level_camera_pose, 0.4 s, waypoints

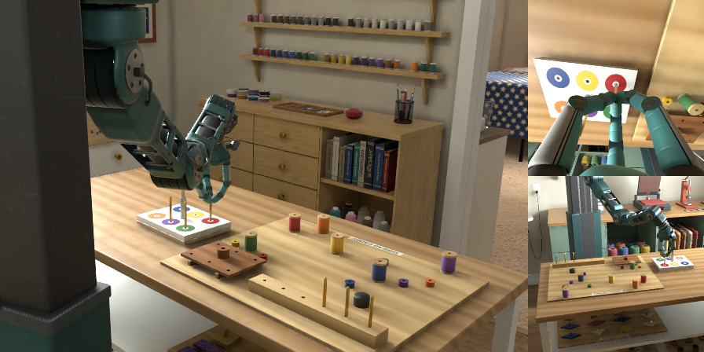R -124 473 1463, 0 100 0, 37 0 -93, 0, tips 0 -8 151, 7 4 151, -7 4 151. Base. Camera 1404, 1 27 96, 100 -2 0
R469618616500600500537500407000t500500500i500500500m500500500 B500500500

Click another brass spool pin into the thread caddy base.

R469620616500600499537499407000t500506497i492494495m507494496
